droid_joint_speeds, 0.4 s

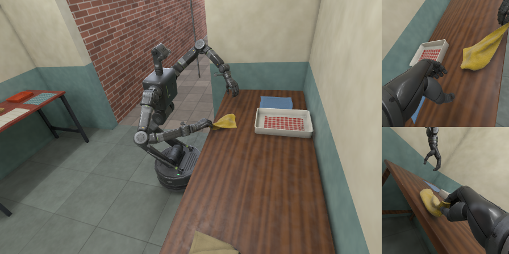R joints 6 59 -25 118 114 -13 -60, 439 -167 61, 45 54 -71, 51 51 70, 0, tips 19 47 122, 20 59 127, 4 51 123, -12 48 122, -28 51 109. L joints 134 33 -145 96 -44 23 163, 552 153 165, 1 -3 -100, -72 70 -2, 58, tips 15 -10 124, 21 -84 125, 4 -83 125, -13 -84 121, -27 -86 109. Torso joints 251. Base. Camera 829 -1388 986, -33 74 -58, 94 31 -13

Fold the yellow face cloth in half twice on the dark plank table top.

[-0.14, -0.07, 0.16, 0.00, 0.07, -0.08, -0.14, 1.00, 0.000, 0.000, 0.000, 0.000, 0.000, 0.000, 0.000, 0.000, 0.000, 0.000, 0.000, 0.000, 0.000, 0.000, 0.000, -0.01, -0.03, 0.01, -0.03, 0.00, 0.03, 0.00, 0.39, 0.000, 0.000, 0.000, 0.000, 0.000, 0.000, 0.000, 0.000, 0.000, 0.000, 0.000, 0.000, 0.000, 0.000, 0.000, 0.000, 0.000, 0.000, 0.000]
